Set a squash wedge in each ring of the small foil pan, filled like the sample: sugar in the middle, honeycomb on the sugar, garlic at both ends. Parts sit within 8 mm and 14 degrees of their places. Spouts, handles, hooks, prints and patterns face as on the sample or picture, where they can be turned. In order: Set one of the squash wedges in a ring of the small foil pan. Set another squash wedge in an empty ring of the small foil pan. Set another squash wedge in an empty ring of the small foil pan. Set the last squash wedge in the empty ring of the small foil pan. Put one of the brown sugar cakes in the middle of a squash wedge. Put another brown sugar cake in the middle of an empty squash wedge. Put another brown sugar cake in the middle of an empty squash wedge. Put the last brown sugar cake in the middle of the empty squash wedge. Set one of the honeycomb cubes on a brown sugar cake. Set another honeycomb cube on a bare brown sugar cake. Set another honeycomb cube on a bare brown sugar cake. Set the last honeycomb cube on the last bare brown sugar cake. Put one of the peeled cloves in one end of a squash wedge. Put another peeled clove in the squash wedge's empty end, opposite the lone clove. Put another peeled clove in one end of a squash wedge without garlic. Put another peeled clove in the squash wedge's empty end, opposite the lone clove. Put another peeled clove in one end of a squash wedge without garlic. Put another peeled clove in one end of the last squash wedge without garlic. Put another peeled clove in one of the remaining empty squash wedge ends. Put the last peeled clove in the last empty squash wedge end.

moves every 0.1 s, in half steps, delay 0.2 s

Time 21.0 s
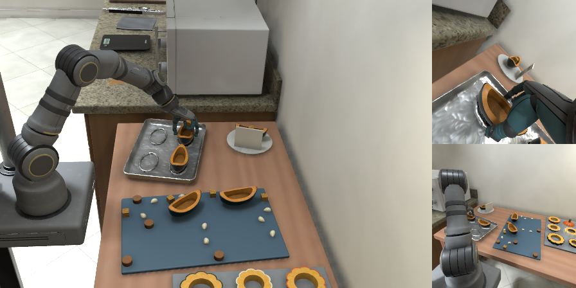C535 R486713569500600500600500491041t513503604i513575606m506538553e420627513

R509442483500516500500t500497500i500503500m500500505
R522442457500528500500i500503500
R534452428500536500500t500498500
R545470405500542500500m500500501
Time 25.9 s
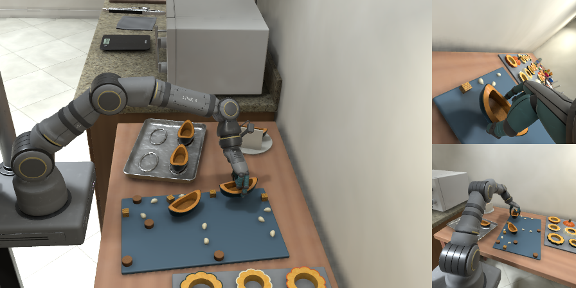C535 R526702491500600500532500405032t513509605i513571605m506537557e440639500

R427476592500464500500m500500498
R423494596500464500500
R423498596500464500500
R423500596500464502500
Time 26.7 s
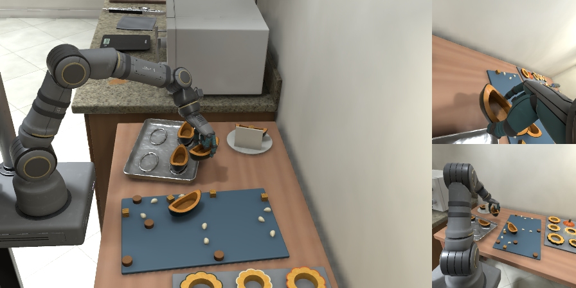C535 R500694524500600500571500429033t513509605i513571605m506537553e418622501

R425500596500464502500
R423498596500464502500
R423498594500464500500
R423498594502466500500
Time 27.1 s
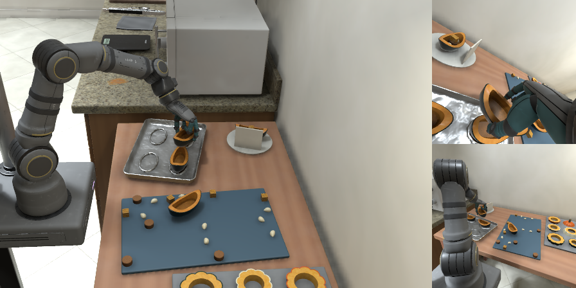C535 R486695542500600500585500448033t513509605i513571605m506538553e410619502

R425502594502466500500
R427516592500464502500
R433532586500464502500
R449552563500468502500
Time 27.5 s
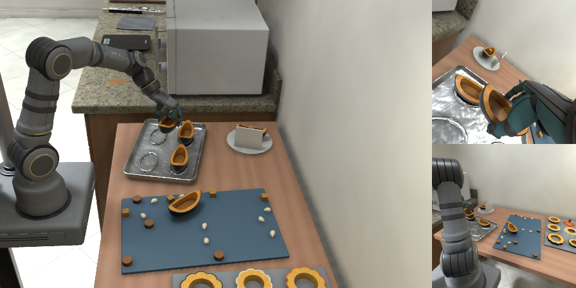C535 R471695560501600500595499468033t513509605i513571605m506538553e406618503

R470562540502474500500
R487560517502482500500
R496546504502490500500
R500530498
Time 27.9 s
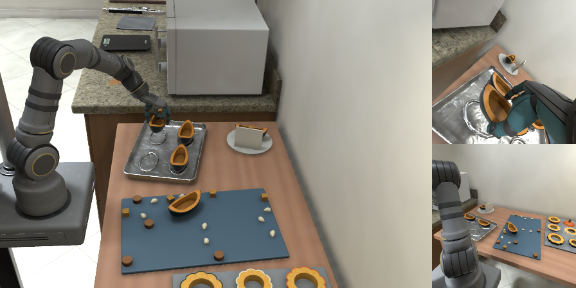C535 R462705571500600500599500487033t513509605i513571605m506538553e407620508

R502520498500498500500
R502512498
R502506498
hold
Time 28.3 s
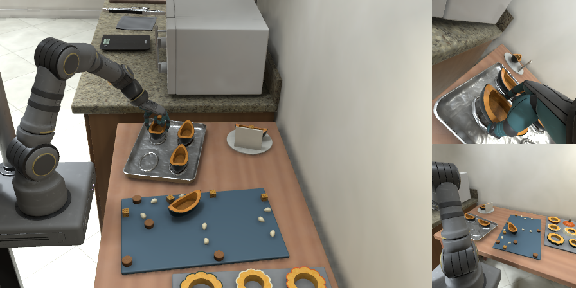C535 R462711571500600500600500491033t513509605i513571605m506538553e409621510

R500500498
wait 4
R502498496
hold
hold
Rt502511499
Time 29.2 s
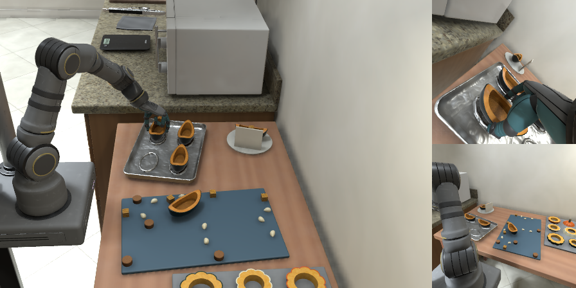C535 R462711571500600500600500491033t513509605i513571605m506538553e409621511

hold
hold
R502502500500502500500
R502504500t500508500i500492500
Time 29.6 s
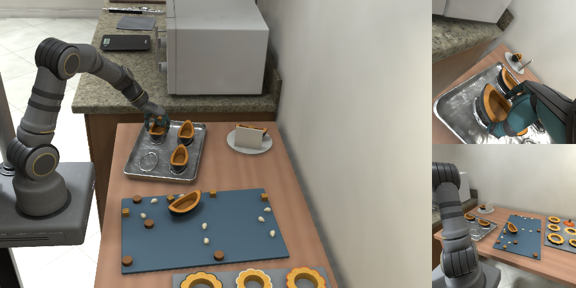C535 R462711571500600500600500491033t514509605i513571605m506538553e409621511

R502506500500502500500t500503500i500497500
R500506498t500499500i500501500
Rt500499500i500501500
Rt500498500i500502500
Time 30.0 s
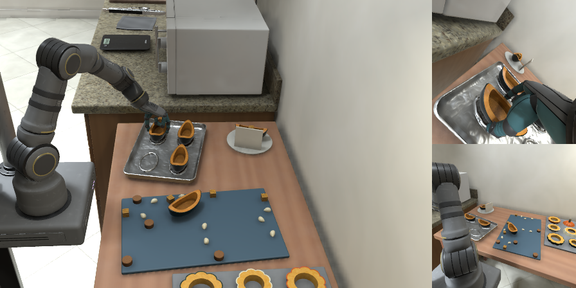C535 R462712571500600500599500490033t514509605i513571605m506538553e409622511

Rt500498500i500502500
R502496498t500494500i500506500m500500501
R502486498t499493500i500506500m500499505
R502472498500502500500i500504500m500500505
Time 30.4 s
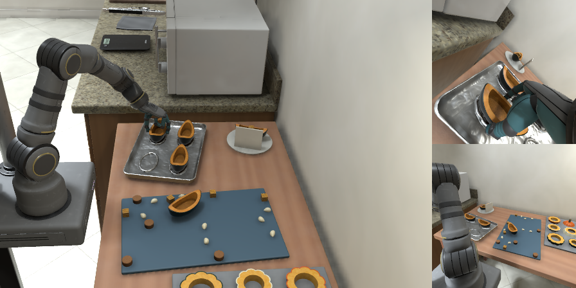C535 R462713571500600500599500489037t514506605i513574605m506538553e409622511

R504452492500506500500m500500505
R507440478500510500500m500500505
R515440443500516502500
R523454409500520502500m500500503
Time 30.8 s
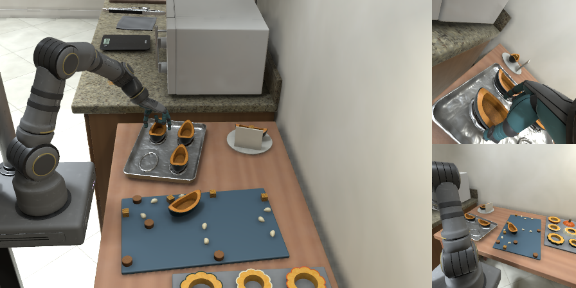C535 R462707571500600500599500487046t513500605i513579605m506537558e408621510

R532472386500524500500
R534488378500524500500
R533498374500526500500
R533500374500526500500
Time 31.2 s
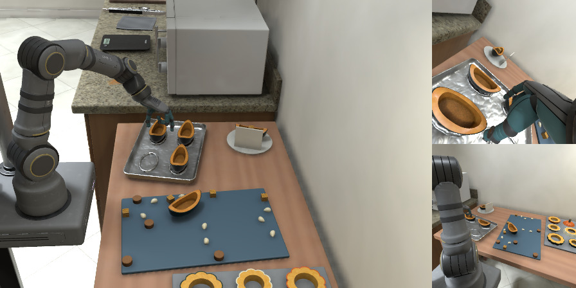C535 R467699555500600500597500475046t513499605i513579605m506537562e403617501

R533500374500526500500
R533500376498524500500
R533500376498524500500
R535498376498524500500
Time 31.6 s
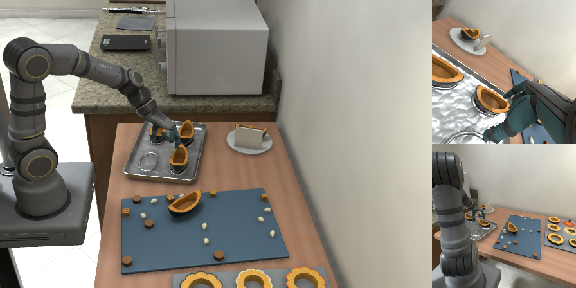C535 R473699531500600501591500459046t513499605i513579605m506537562e398615493

R535498374500526500500
R533500374500526500500
R533500374500526500500
R534500378498524500500
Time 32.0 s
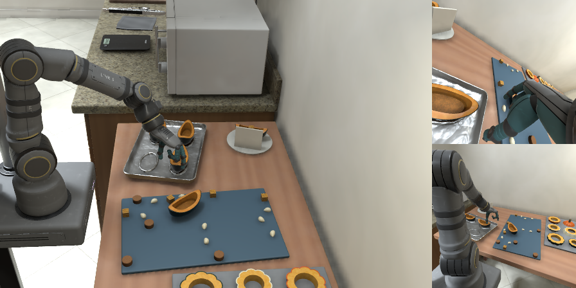C535 R479699508500600500584500445046t513499605i513579605m506537562e395614489

R530500390498522500500
R525500407498518500500
R518502431500514500500
R513502451
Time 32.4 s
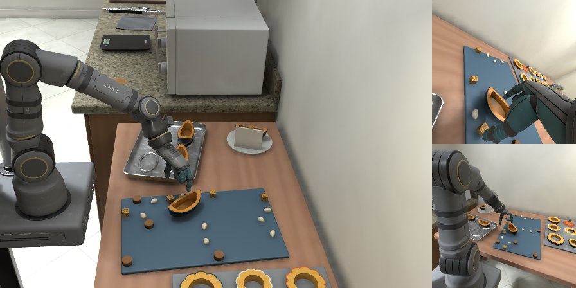C535 R485699487500600500574500433046t513499605i513579605m506537562e396614488

R508502472500504500500
R505502486
hold
hold
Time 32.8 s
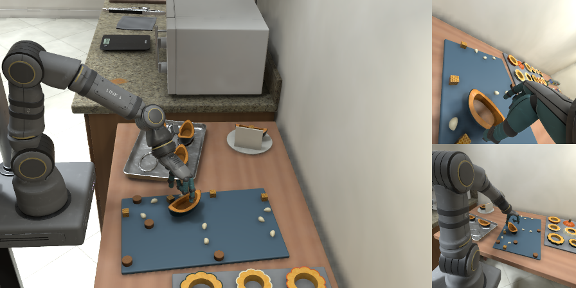C535 R487700478499600500571501430046t513499605i513579605m506537562e398614487

hold
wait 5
R508516504
R516534505
R518548505
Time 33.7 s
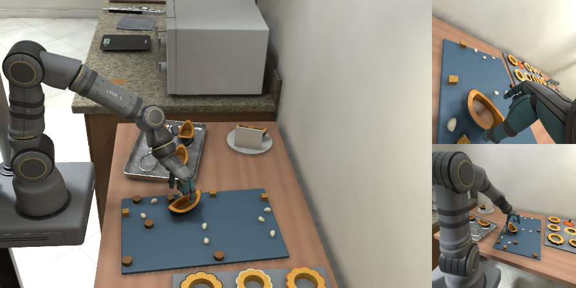C535 R487700478500600500571500430046t513499605i513579605m506537562e399615487

R516550503t500502500i500497500
R508540500t500504500i500495500
R504528500
R502514498t500504500i500495500
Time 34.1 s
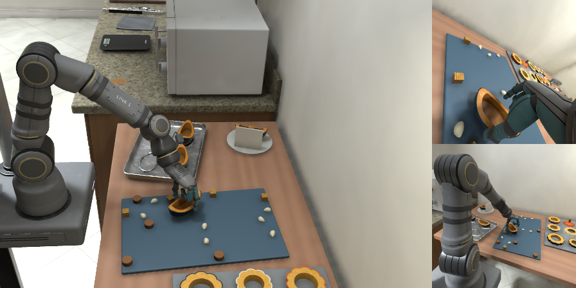C535 R490708479499600500571501429044t513500605i513578605m506537562e405616489

R500506498t500504500i500495500
R500502498i500495500
Rt500503500i500495500
Rt500499500i500499500
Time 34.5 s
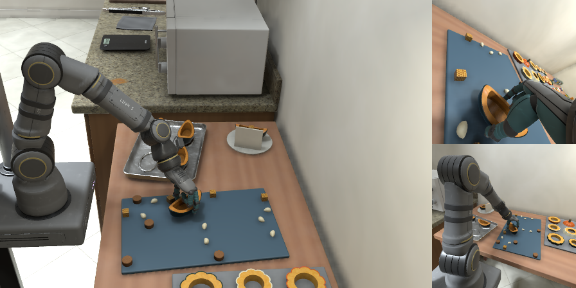C535 R490711479500600500571500430037t513505605i513572605m506537562e408616490

Rt500503500i500496500
Rt500508500i501492500m500500498
Rt500511500i501489499m500500497
hold
R502498500t500512500i500489499m500500497
R502486500m500500497
R500472500t501512499
R498448502500496498500i501489499m500500497
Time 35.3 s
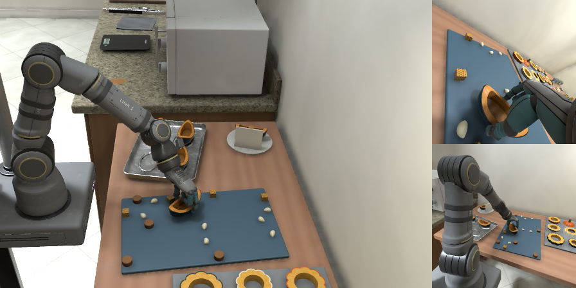C535 R490711479500600500571500430034t513506605i513569605m506537559e408616490

R495434510500490500500
R478432539500480500500
R460444574500472500500m500500498
R443466599500468500500
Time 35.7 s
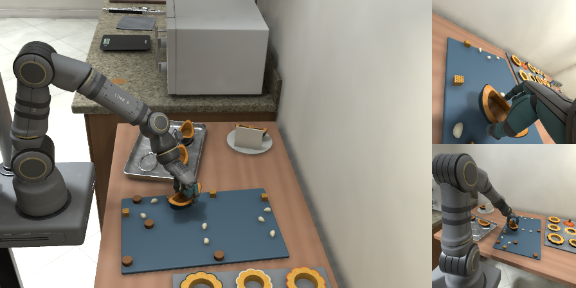C535 R490703480500600500573500431034t513507605i513569605m506537555e402615489

R438484609500466500500
R438496613500466502500
R438500615500466502500
R436502616500466502500
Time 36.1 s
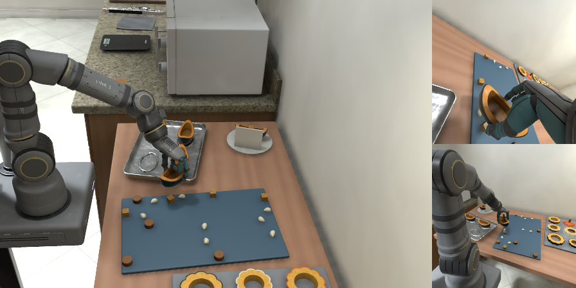C535 R481696496501600500584499446034t513507604i513569605m506537554e390614486

R436502614502466500500
R438510611502466500500
R442524605500466502500
R454546585500468502500
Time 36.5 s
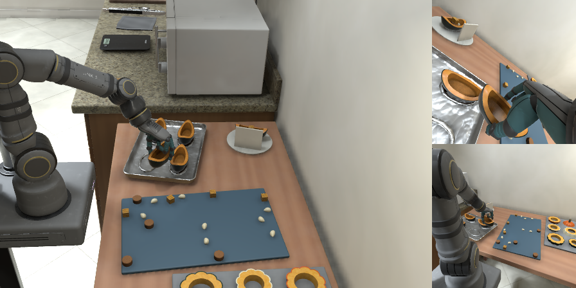C535 R469696517501600500594499466034t513507604i513569605m506537554e385614484

R471560556500474502500
R485560527502482502500
R495548510
R500532502502496500500
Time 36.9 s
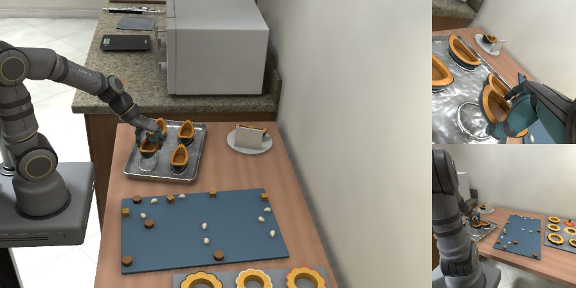C535 R460703533500600499599499485034t513507604i513569605m506537554e387614487

R502522500
R502514498
hold
hold
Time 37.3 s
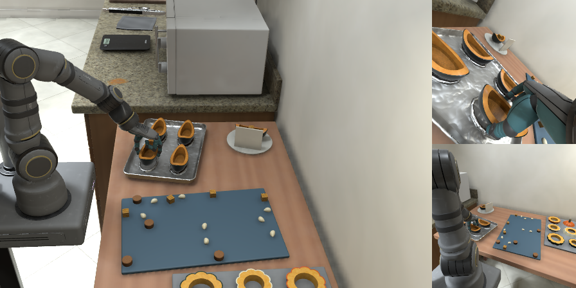C535 R459710535500600500599500490034t513507604i513569605m506537554e391614490

R502500498t499511500i501488499m500501499
hold
hold
hold
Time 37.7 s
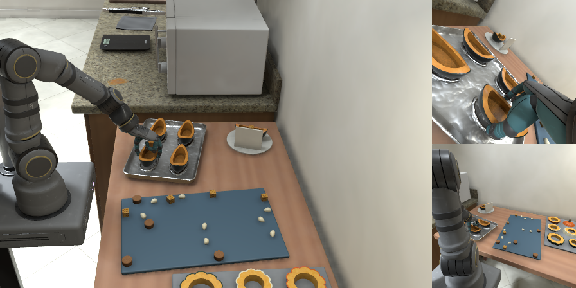C535 R459711535500600500599500490034t513507604i513569605m506537553e392614490

R500502498
R500506500t501509499i501491499
R500508500t500503500i500497500
R500506500t500499500i500501500
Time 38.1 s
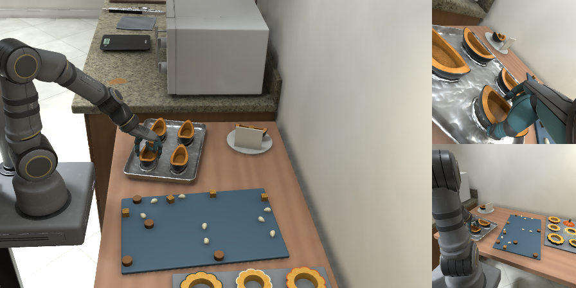C535 R459711535500600500599500490034t512507605i513569605m506538553e392614490

Rt500499500i500501500
R502500498t500498500i500502500
Rt500498500i500502500
R502498498t500494500i500507500m500500501
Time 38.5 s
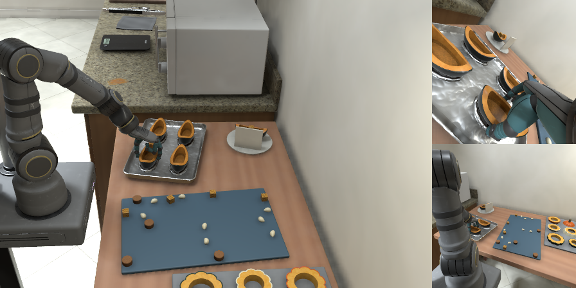C535 R459713535500600500599500490037t512505605i513570605m506538553e393614491

R502486498i500508500m500499505
R502472498500502500500t501497500i500506500
R505454490500508500500m500500505
R513444477500516500500t501502500i500498500m500499506
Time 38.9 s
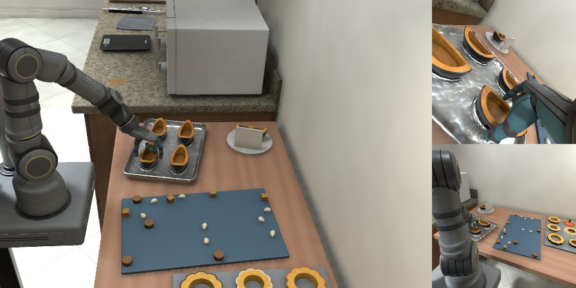C535 R459711535500600500599500490045t512500605i513578606m506537555e392614490

R531448446500526500500t500508500i500492500
R548462415500532502500t500512500i500489500
R558480395500536502500t500511500i500489500
R562492389500538500500t500510500i500494500
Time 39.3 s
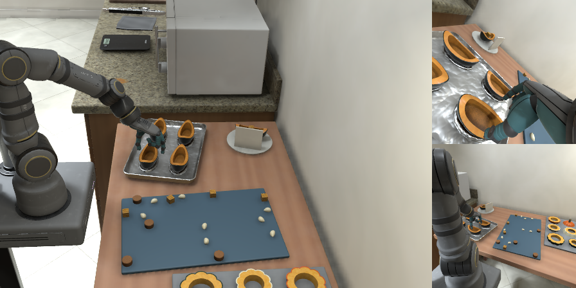C535 R462702529500600500598500478039t513503605i513574606m506536562e387614487

R562498387500540500500t500501500i500495500
R562500387498540500500t500502500
R562500387498540500500t500502500i500497500
R562500389498538498500t500500499
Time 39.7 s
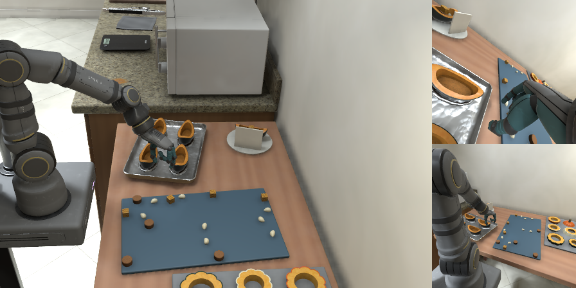C535 R474700509499600501589501455026t513513605i513565606m506536562e388614486

R564500386500538498500t500505499i500493499m500500499
R564500386500538498500t500501500i500499500m500501500
R562500387500538500500t500501500i500501500
R562500389498538500500
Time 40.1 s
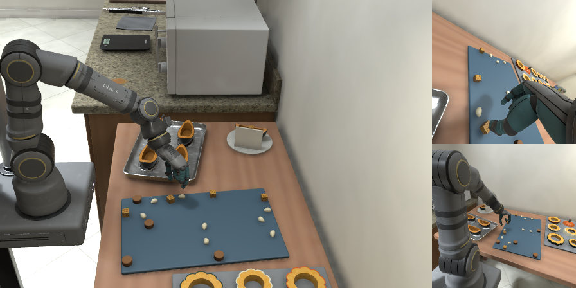C535 R485700488500600501575501434021t513515604i513561605m506536562e396614488

R562500389498540500500
R562500389498540498500
R562500389500538498500
R560502391500538498500
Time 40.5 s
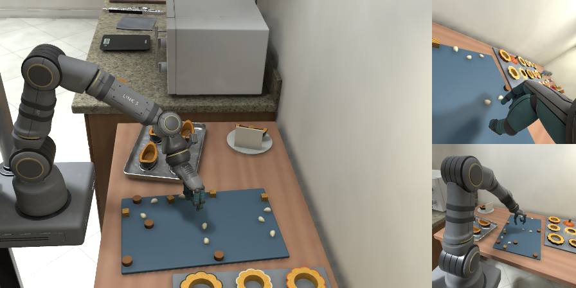C535 R497700467499600500556501417022t513515604i513563605m506537562e409617488

R553508401500534500500
R542514416498528500500
R527518438498520498500
R516520461498514498500
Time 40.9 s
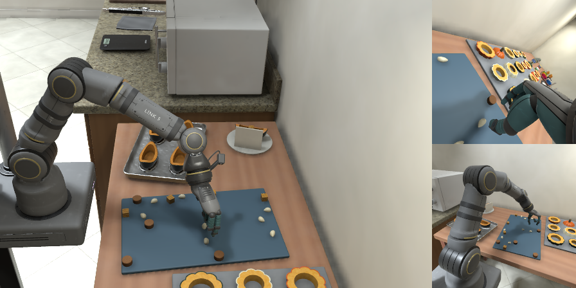C535 R508701448499600501536501407022t513515604i513563605m506537562e423623486

R507516480
R501510490
R500504496
hold
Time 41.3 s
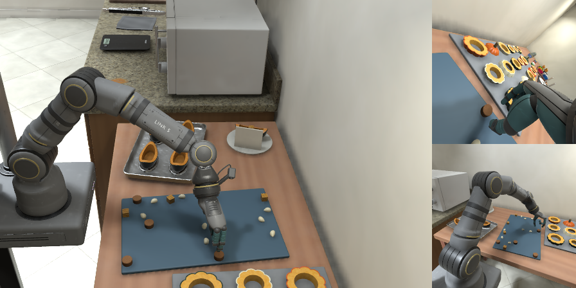C535 R510705441500600500528500404022t513515604i513563605m506537562e430627484

hold
R508512500
R514526497
R516538495
R512542495t500502500i500497500
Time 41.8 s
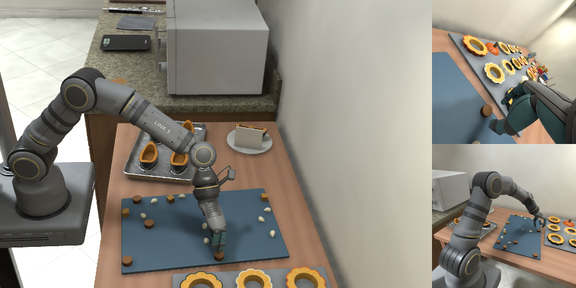C535 R511706440500600500528500404022t513515604i513563605m506537562e431628484

R506534498t500505500i500495500
R504524500i500495500
R502514500i500494500
Rt500504500i500494500
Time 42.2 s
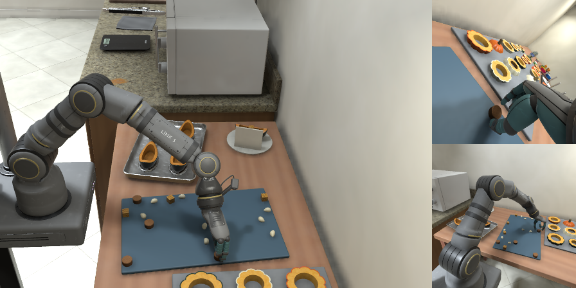C535 R513713440500600500528500404020t513516604i513561605m506537562e435631484

Ri500494500
Rt500503500i501494500
Rt500501500i500497499
Rt500504499i501495498m500500498
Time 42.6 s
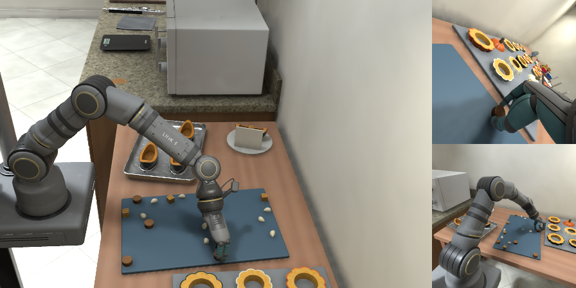C535 R513714440500600500528500404013t513521604i513555606m506537562e436632484

Rm500500497
Rt500507499i500494499
Ri500495499m500500497
R500498500m500500497
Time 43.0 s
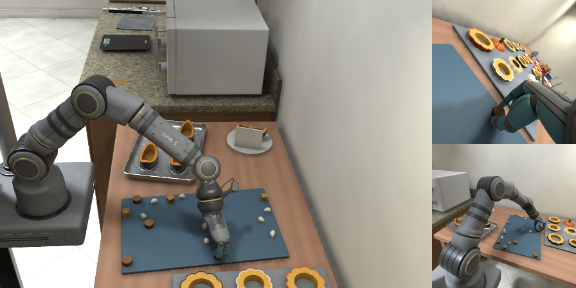C535 R513714440500600500528500404012t513521604i513553605m506537561e436632484

R500488500i501494499
R498474500m500500498
R498454506502502500500
R495442516502506500500
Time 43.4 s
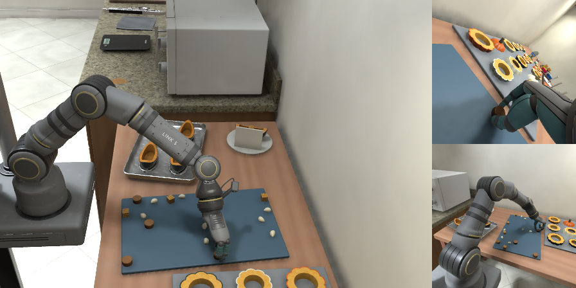C535 R513714440500600500528500404010t513522604i513552605m506537557e436632484

R484440547500508500500
R474448578500512500500
R467468602500512500500
R464486612500512502500
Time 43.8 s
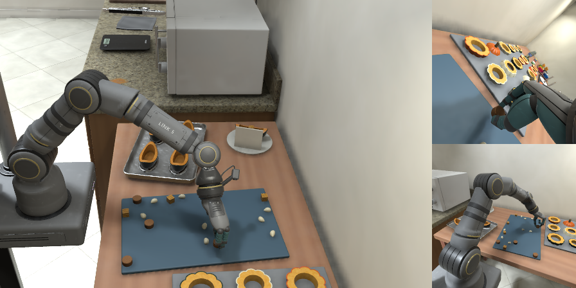C535 R512705443500600500525500403010t513522604i513552606m506537556e432628485

R462498614500512502500
R462500614500514502500
R462500614500514500500
R464500614500512500500
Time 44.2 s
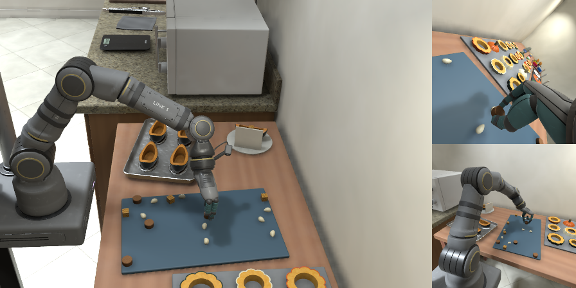C535 R505700463500600500518500402010t513522604i513552606m506537556e425624492

R464500614500512502500
R462500614502512502500
R462500614502512502500
R462498614500512500500
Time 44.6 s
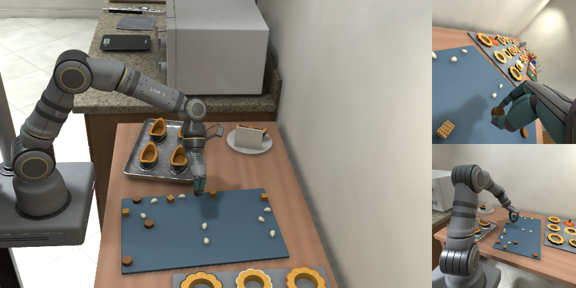C535 R498700485501600500510500400009t513522604i513552606m506537556e422623498

R464500614500512500500
R464500614500514502500
R464504614502514502500
R466510610502512502500
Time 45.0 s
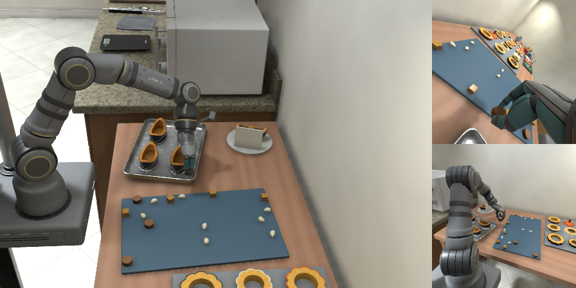C535 R491700506501600500502500400009t513522604i513552606m506537556e421624504

R469526592500510500500
R478538569500510500500
R488542539t501505499
R495536516
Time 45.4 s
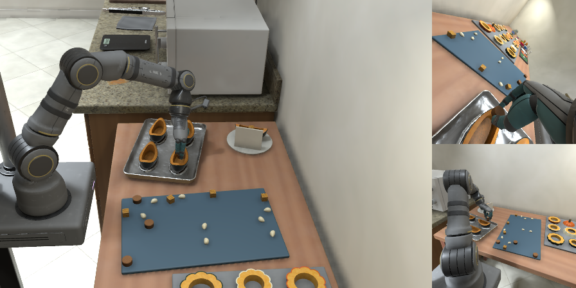C535 R484702526500600500494500400009t513522604i513552606m506537556e423628511

R498528504
R500522500
R500514498
R502508498
